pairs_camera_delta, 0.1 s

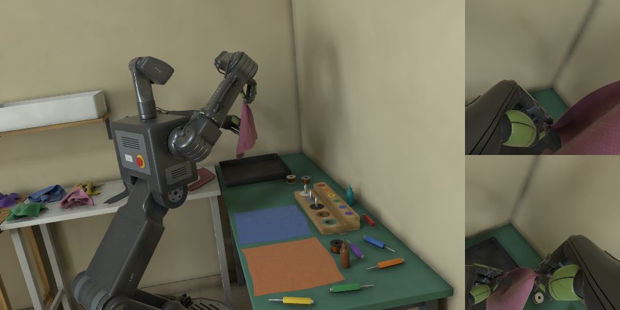R 64 -248 1761, 8 91 41, 86 -27 43, 0, tips 16 47 123, 22 54 127, 3 45 125, -13 47 122, -28 49 109. L 74 -128 1865, 88 48 3, -13 30 -95, 0, tips 13 -42 124, 21 -50 126, 3 -49 125, -13 -47 122, -28 -48 109. Base. Camera 663, -12 -95 -29

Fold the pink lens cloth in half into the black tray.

R: position x=+0 y=+0 z=+0 rotation rx=-0.1 ry=+0.0 rz=+0.0 grip=+1 thumb thumb_x=+5 thumb_y=+35 thumb_z=-23 index index_x=-4 index_y=-28 index_z=-14 middle middle_x=+3 middle_y=-10 middle_z=-6 ring ring_x=+0 ring_y=+1 ring_z=+0 little little_x=+0 little_y=+0 little_z=+0 | L: position x=+0 y=+0 z=+0 thumb thumb_x=+8 thumb_y=-41 thumb_z=-25 index index_x=-3 index_y=+24 index_z=-12 middle middle_x=+2 middle_y=+9 middle_z=-5 ring ring_x=+0 ring_y=+0 ring_z=+0 little little_x=+0 little_y=+0 little_z=+0 | base forward=+0 left=+0 turn_left=+0.0
